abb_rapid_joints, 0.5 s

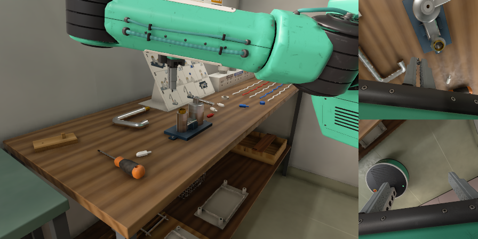R joints 1 114 14 103 117 -98 18, 442 -519 327, 0 0 -100, 0 -100 0, 110. L joints 108 58 -102 110 -81 90 132, 540 304 164, 1 0 -100, -99 16 -1, 8. Torso joints 596. Base. Camera -168 676 351, 81 -46 -36, -49 -87 1
T_ROB_R: MoveAbsJ [1.1,114.0,14.1,103.0,117.1,-98.3,17.8], vmax, fine, tool0;
T_ROB_R: g_MoveTo 110.0;
T_ROB_L: MoveAbsJ [107.6,58.2,-101.7,110.3,-80.8,89.8,132.1], vmax, fine, tool0;
T_ROB_L: g_MoveTo 7.6;
Set_torso [596.4];
Set_base [0.0,0.0,0.0];

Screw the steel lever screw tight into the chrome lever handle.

T_ROB_R: MoveAbsJ [1.3,113.9,14.0,103.2,117.1,-98.3,17.9], vmax, fine, tool0;
T_ROB_L: MoveAbsJ [106.5,48.4,-101.7,113.3,-79.7,86.2,154.7], vmax, fine, tool0;
T_ROB_L: g_MoveTo 0.0;
